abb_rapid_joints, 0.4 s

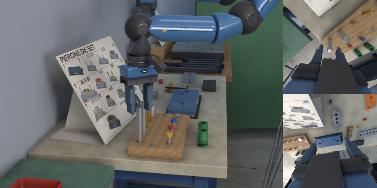R joints -22 45 70 0 -115 22, 626 0 295, 0 0 -100, 0 -100 0, 94. L joints 29 35 59 0 -94 -79, 567 487 137, 0 0 -100, -76 -65 0, 44. Torso joints 835. Base. Camera 341 1611 513, 18 -94 -28, -98 -19 -1
T_ROB_R: MoveAbsJ [-21.6,45.1,69.6,0.0,-114.7,21.6], vmax, fine, tool0;
T_ROB_R: g_MoveTo 94.0;
T_ROB_L: MoveAbsJ [29.2,35.1,59.1,0.2,-94.4,-78.6], vmax, fine, tool0;
T_ROB_L: g_MoveTo 43.5;
Set_torso [835.1];
Set_base [0.0,0.0,0.0];

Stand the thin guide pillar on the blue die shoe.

T_ROB_R: MoveAbsJ [-21.6,45.1,69.7,0.0,-114.8,21.6], vmax, fine, tool0;
T_ROB_L: MoveAbsJ [29.2,36.4,48.2,0.2,-84.6,-78.7], vmax, fine, tool0;
